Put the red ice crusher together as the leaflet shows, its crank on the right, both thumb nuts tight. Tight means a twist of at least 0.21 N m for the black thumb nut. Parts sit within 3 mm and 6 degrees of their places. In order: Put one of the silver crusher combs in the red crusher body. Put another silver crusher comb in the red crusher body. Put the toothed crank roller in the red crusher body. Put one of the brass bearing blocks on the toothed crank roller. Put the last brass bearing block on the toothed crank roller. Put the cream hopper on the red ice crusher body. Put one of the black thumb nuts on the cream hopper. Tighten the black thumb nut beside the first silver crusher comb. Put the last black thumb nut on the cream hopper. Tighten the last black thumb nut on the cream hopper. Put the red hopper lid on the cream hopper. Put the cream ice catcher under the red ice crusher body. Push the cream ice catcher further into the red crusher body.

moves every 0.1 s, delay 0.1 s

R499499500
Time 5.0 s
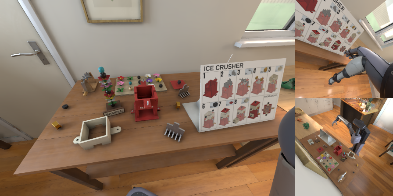C542 R616553281500600500537500593080t513490603i518589604m503590605r489590602e537517256 E522542

R499498500
R499495500e500495500
R499489500e500490500
R499483500e500483500
R499478500e500478500
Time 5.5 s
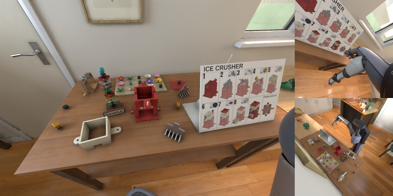C542 R616553281500600500537500593080t513490603i518589604m503590605r489590602e537516256 E522542

R499472500e500474500
R499467500e500472499
R499467500e500472499
R499468500e500472499
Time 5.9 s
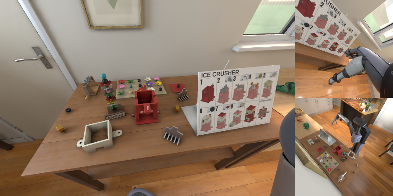C542 R616552281500600500537500593080t513490603i518589604m503590605r489590602e537517255 E522542

R499470500e500473500
R499472500e500473500
R498473500e500473500
R498474500e499473500
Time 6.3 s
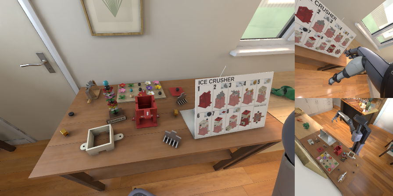C542 R616551281500600500537500593080t513490603i518589604m503590605r489590602e537516255 E522542

R499472500e499473500
R499472500e500473500
R499471500e500473500
R499473500e500473500
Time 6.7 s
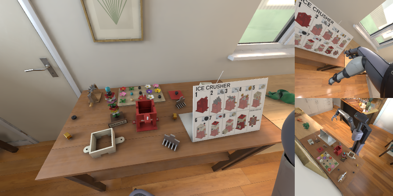C542 R616551281500600500537500593080t513490603i518589604m503590605r489590602e537516255 E522542

R499473501e500473500
R499473501e500473500
R499472500e500473500
R499472500e500473500
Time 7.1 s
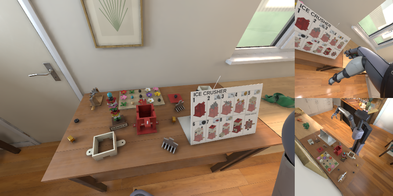C542 R616552281500600500537500593080t513490603i518589604m503590605r489590602e537515255 E522542

R498472500e500473500
R498473500e499473500
R498472500e500473500
R499473500e500473501
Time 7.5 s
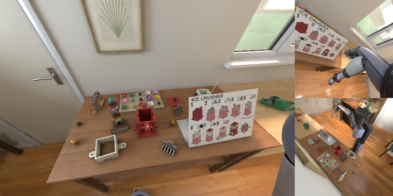C542 R616552281500600500537500593080t513490603i518589604m503590605r489590602e537517255 E522542

R499472500e500473501
R499472500e500473500
R499473500e500473500
R499474500e500473500
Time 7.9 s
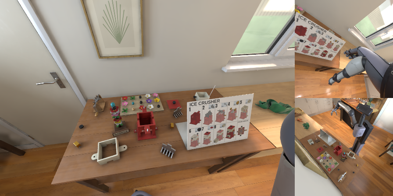C542 R616552281500600500537500593080t513490603i518589604m503590605r489590602e537516255 E522542

R499478500e499473501
R499483500e499478501
R498489501e499486501
hold
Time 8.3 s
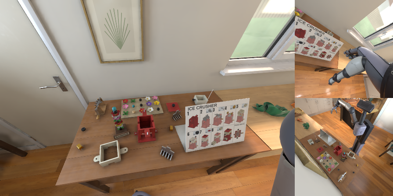C542 R616553281500600500537500593080t513490603i518589604m503590605r489590602e537517256 E522542

hold
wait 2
R499499500
R502503500501501500500
R506510502501503501500e505499498
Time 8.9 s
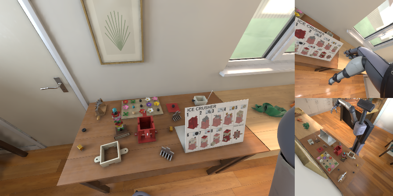C542 R617554281500600500537500593080t513490603i518589604m503590605r489590602e537517256 E522542

R512520503502506502500e509498497
R517531505504508502500e513497495
R520542507505511503500e517497494
R520552508505514504500e522498492
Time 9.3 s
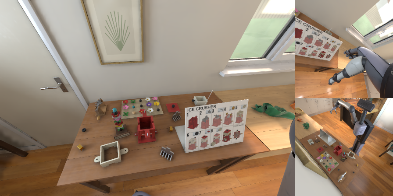C542 R621561282498600503543498590080t513490603i518589604m503590605r489590602e541516254 E522542

R519561509504517506500e525498490
R515569509504519506500e528498489
R508575510503520507500e531499487
R500578510501520506500e532500486
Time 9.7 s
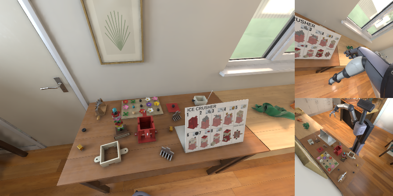C542 R627584286492599510562498579080t513490603i518589604m503590605r489590602e550516251 E522542

R492576512499520505500e534502484
R484571514497519504500e534503483
R477564515496517502500e535505482
R470556514495516501500e535506482
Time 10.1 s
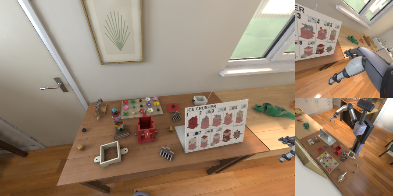C542 R625606290488599510576503565080t513490603i518589604m503590605r489590602e561516246 E522542

R464546513494514500500e534508481
R459536511494513500500
R458525510494512498500e531510480
R459514508495510497500e528511481
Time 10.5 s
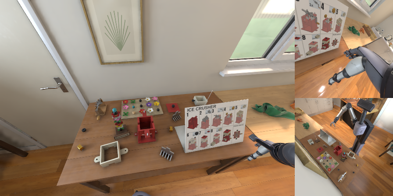C542 R613622294489599506585507552080t513490603i518589604m503590605r489590602e572519240 E522542

R461505505496509496500e525511482
R464498503496508496500e523511482
R468492501497507495500e520511484
R473488500498506495500e518511485
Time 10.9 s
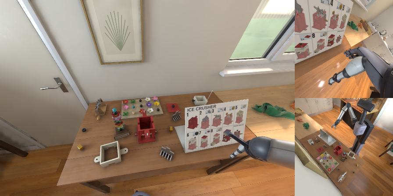C542 R601624296493600502590505542080t513490603i518589604m503590605r489590602e580523234 E522542

R478487499498505496500e515509487
R482488498499504496500e513508489
R487489498e509506492
R491492498499502498500e506504494
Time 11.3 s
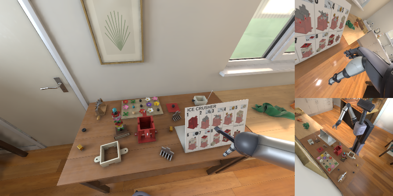C542 R594620295498600500593501537080t513490603i518589604m503590605r489590602e584526230 E522542

R495495499500501499500e504503496
hold
hold
hold
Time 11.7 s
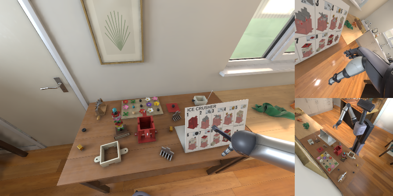C542 R593619295500600500593500536080t513490603i518589604m503590605r489590602e585526229 E522542

hold
hold
R498499500
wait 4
Rr500498500
Ri501500500m501500500r500479500
Ri502500500r501453487
Rm502500500r502449465
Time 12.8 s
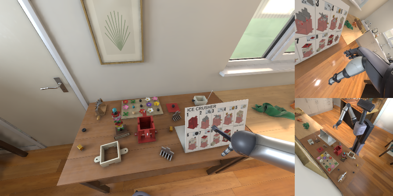C542 R593618295500600500593500536080t513490603i519589604m504590605r490569602e585526229 E522542

Rr502465454
Rr501488467
Rr501498484
Rr500500495
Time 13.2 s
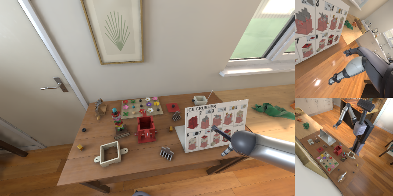C542 R593618295500600500593500536080t513489603i520589604m505590605r491534558e585526229 E522542

R496500501500499500500t500504501i500492501m500495500
R486504503500496499500t500512501i500485501m500488500
R474510507499492499500t500511501m500488500
R459517511499487499500t500513500i500489500m500488500
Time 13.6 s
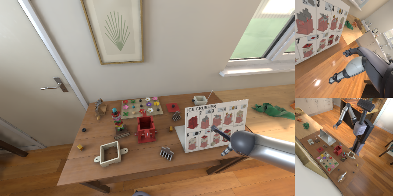C542 R589620296500600500592500539066t513499605i520576605m505580605r491534556e584526232 E522542

R448521514500484500500t500511500i500489500m500488500
R440524515500481500500t500512500i500488500m500488500e489507542
R437525516500480501500t500513500i500488500m500488500
R436526516500480501500t500511500i500495500m500489500
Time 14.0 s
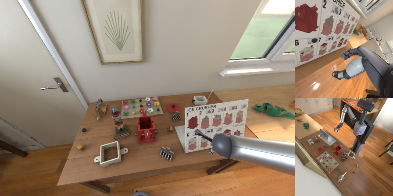C542 R572627300501600500582499557040t513512605i520563605m505566605r491534556e581528245 E522542

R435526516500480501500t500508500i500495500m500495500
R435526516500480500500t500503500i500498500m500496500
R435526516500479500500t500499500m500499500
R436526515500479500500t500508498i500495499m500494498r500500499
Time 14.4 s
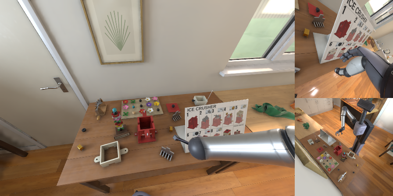C542 R551636306501600499567500574028t513519605i520559605m505560605r491534556e572533262 E522542

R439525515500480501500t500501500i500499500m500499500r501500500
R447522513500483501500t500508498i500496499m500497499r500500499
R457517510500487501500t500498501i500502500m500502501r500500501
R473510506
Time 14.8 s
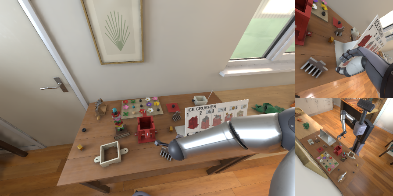C542 R535643310501600499552500585020t513523604i520556605m505557605r492534555e562539273 E522542

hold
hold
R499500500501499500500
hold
